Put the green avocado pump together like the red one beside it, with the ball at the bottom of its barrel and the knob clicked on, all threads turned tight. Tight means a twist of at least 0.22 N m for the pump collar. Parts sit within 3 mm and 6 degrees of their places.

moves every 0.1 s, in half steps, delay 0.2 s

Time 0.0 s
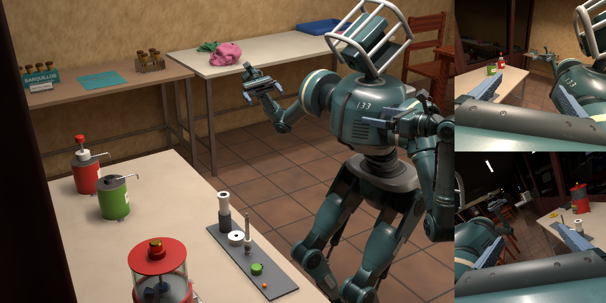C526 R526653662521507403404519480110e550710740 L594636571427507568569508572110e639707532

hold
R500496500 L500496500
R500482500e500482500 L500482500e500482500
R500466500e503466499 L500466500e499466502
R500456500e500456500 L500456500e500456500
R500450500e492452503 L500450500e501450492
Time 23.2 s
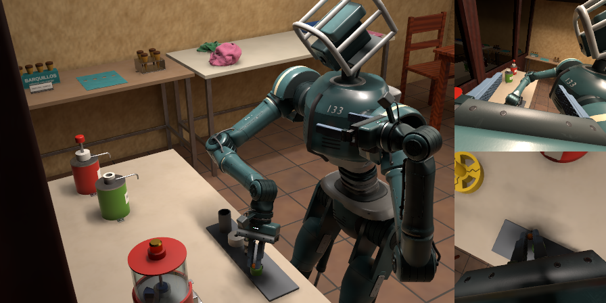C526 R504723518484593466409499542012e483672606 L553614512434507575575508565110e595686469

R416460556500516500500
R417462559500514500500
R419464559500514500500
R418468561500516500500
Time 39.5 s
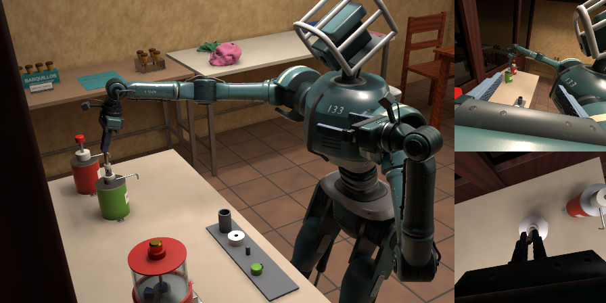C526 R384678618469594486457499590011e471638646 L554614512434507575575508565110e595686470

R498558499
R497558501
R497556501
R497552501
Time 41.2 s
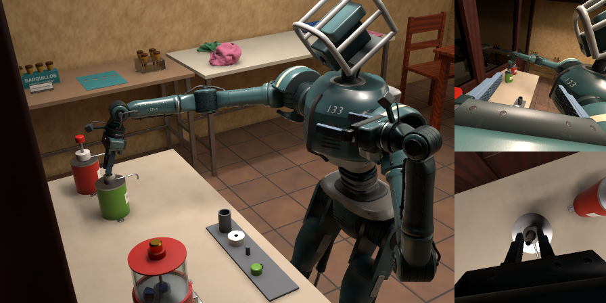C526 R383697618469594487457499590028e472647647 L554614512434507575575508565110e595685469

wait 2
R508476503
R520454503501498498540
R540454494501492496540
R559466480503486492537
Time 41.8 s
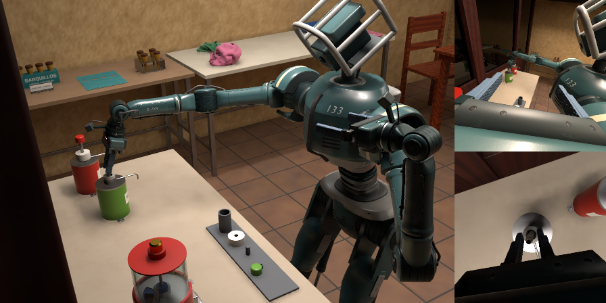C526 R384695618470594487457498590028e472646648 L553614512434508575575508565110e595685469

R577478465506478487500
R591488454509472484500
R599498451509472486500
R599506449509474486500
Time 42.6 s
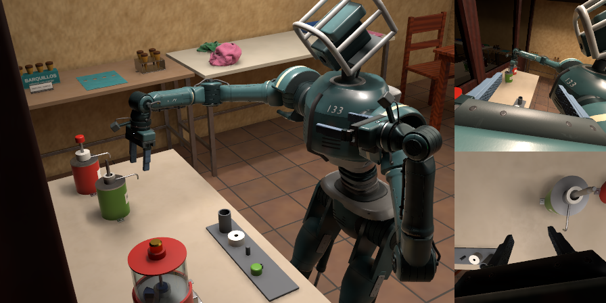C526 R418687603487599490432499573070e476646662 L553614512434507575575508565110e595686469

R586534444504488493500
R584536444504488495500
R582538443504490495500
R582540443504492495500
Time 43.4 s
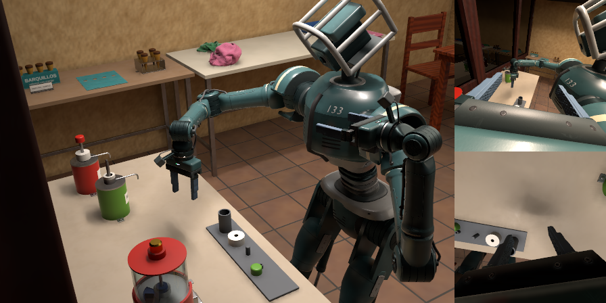C526 R457703578496600497420499560070e475653654 L553614512434507575575508565110e595685469

R585550459503494497500
R585550465503494499500
R582552475503494499500
R573550484503496499500
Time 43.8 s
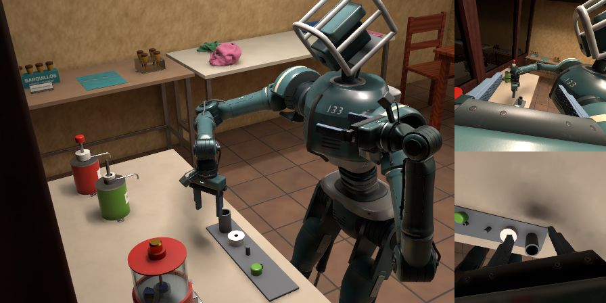C526 R476713568498600499417499555070e474660644 L553614512434507575575508565110e595685469

R555540493
R538528500501498498500
R518514502
hold
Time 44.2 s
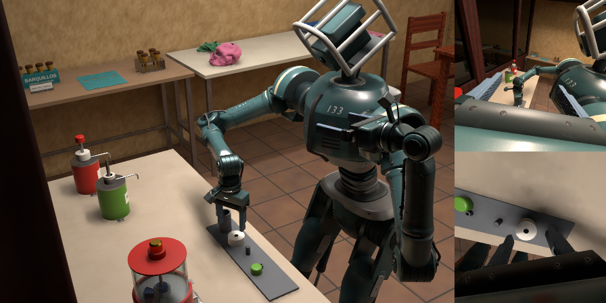C526 R492723564499600501415499553070e476667637 L553614512434507575575508565110e595685469

hold
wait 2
R499516502
R499532502
R502538501
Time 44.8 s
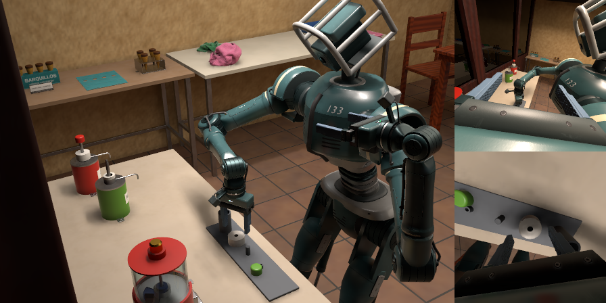C526 R494725565500600501415499552070e477668637 L553614512434507575575508565110e595686469

R502536501
R500532500
R500526500
R500514500
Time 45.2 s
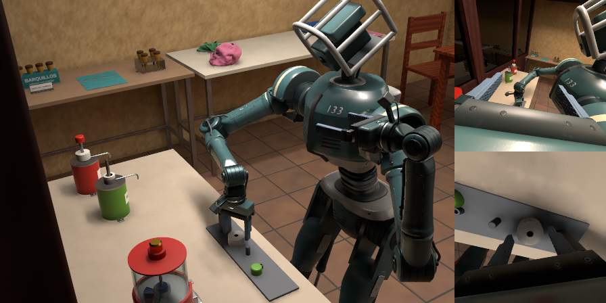C526 R495733565500600501415499552070e478672638 L553614512434507575575508565110e595686469

hold
hold
R500500500500500500475
hold
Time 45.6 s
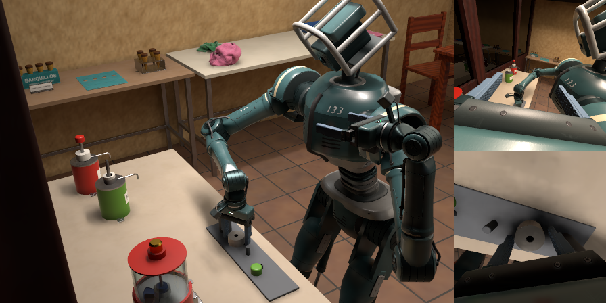C526 R495736565500600501415499552070e479673638 L553614512434507575575508565110e595685469

hold
hold
hold
hold
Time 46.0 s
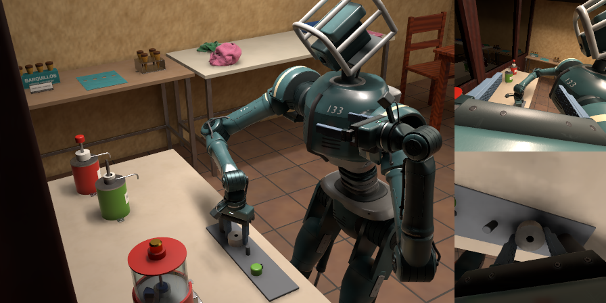C526 R495736565500600501415499552053e479673638 L553614512434507575575508565110e595686469

hold
R500500500500500500490
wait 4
R500476500
R497448501
R490428505497502501500
R482420511495506503500e485458520
R468418519494510504500
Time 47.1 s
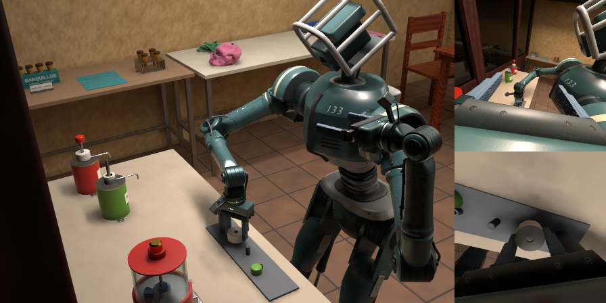C526 R494731565500600501415499552052e478671638 L553614512434507575575508565110e595686469

R456422530494510506500
R444430542494508504500
R435442554495508503500
R431450561495506503500
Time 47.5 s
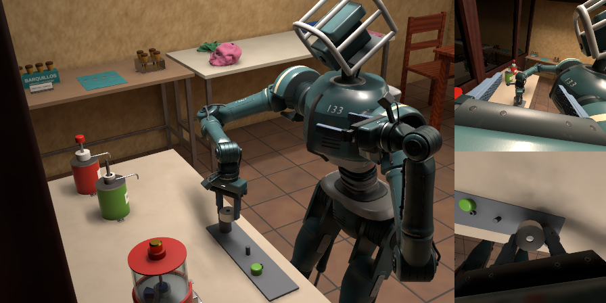C526 R487713569496600496418499557052e475661645 L553614512434507575575508565110e595686470

R429456563497504503500
R426460564497504503500
R425464566497504501500
R425468566497504501500
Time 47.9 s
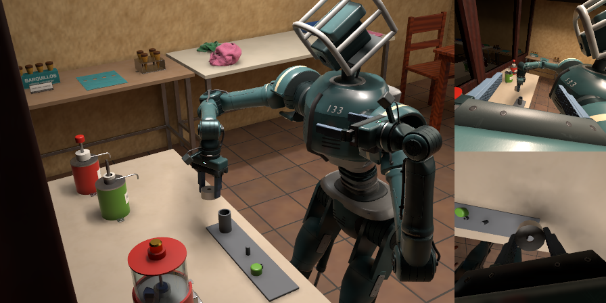C526 R472701582494600493421500561052e477653661 L553614512434507575575508565110e595686470

R425470568497504503500
R423470567497504503500
R422472565497504503500
R420472562499506504500
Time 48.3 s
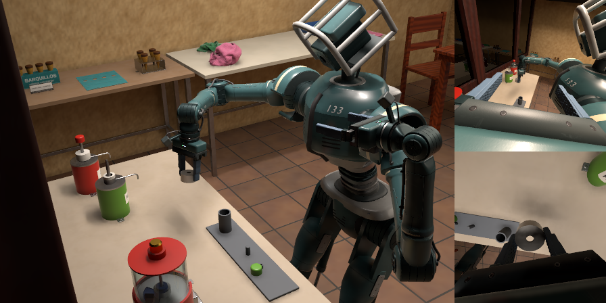C526 R455694597492599490423500564052e483648673 L553614512434507575575508565110e595686470

R420474562499506504500
R418476561497506503500
R418478563496506505500
R422480558496504505500
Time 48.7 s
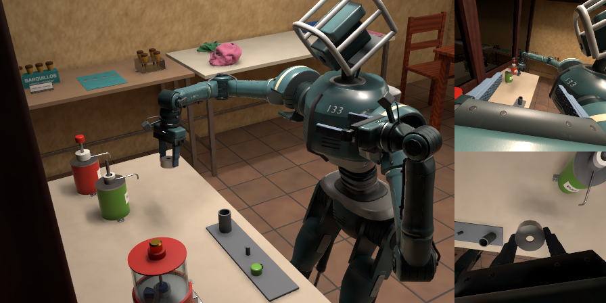C526 R438688611490599489425500566052e486645678 L553614512434507575575508565110e595686470

R430484551497504503500
R448488537499504504500e492492491
R464492526e494488494
R481496513499502502500e497492497
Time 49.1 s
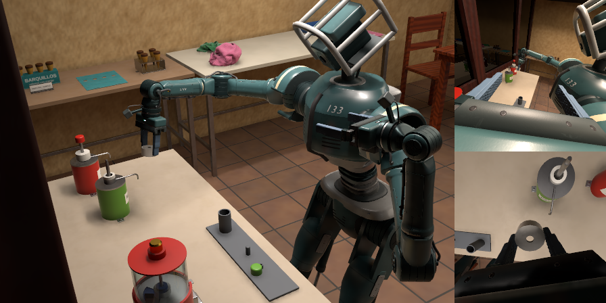C526 R420683624487598486428501569052e485644677 L553614512434507575575508565110e595686470

Re497500497
hold
hold
hold
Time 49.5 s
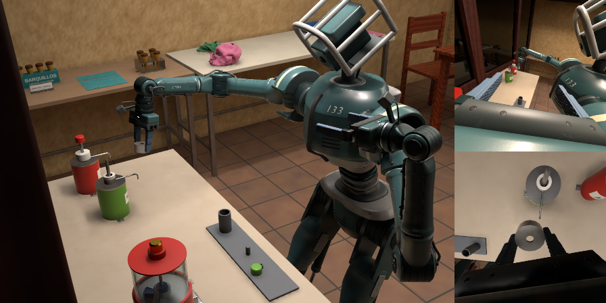C526 R415682627486598486429500570052e484642676 L553614512434507575575508565110e595685469

B508496500
B523490500
B536485500
B542482500
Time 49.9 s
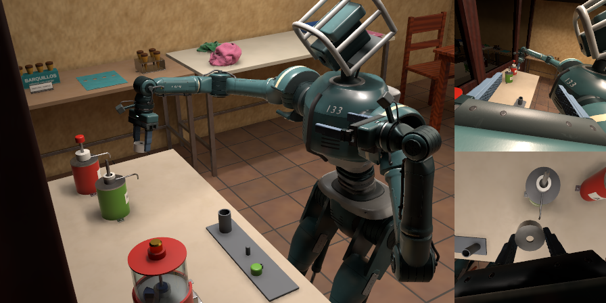C526 R413681627485598486429499570052e483643676 L552614512434507575575508565110e593686469

B540483500
B530487500
B515494500
hold
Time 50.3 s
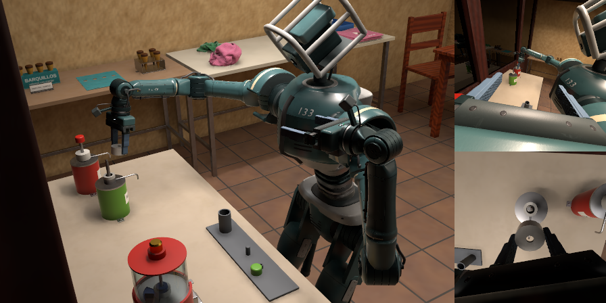C526 R393683625486598486429500570052e465643675 L531615511434508575575508565110e575686468

hold
hold
hold
hold
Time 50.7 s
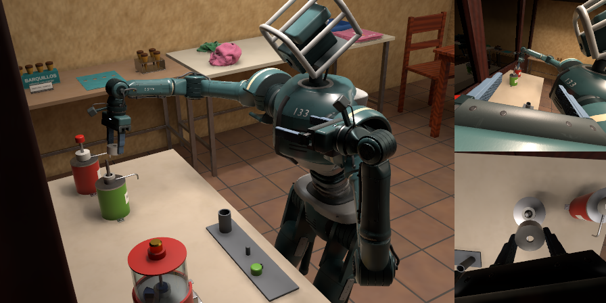C526 R392682625485598486429500570052e460643674 L530614510434507575575508565110e571686468

hold
R487504487
R473510474
R468518470
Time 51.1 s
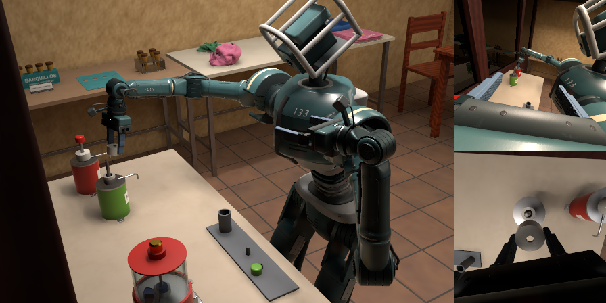C526 R391682625486598486429500570052e461643674 L530614510434507575575508565110e571686468

R471524473
R482530484502500501500
R492532493
R498526499500500500500
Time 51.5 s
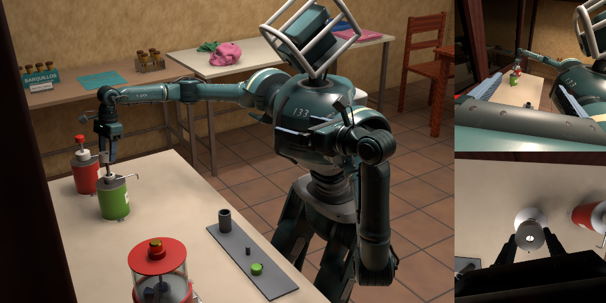C526 R385687619486598486429500570052e456644667 L530614510434507575575508565110e571686468

R501518503
R502512501
R500508500
R499506497
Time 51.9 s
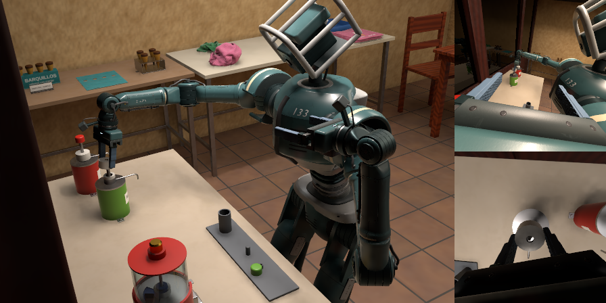C526 R384692619486598486429499570052e456646666 L530614510434507575575508565110e571686468

R497506495
R497506497503500497500
R498506499506500494500
R502506501509500491500
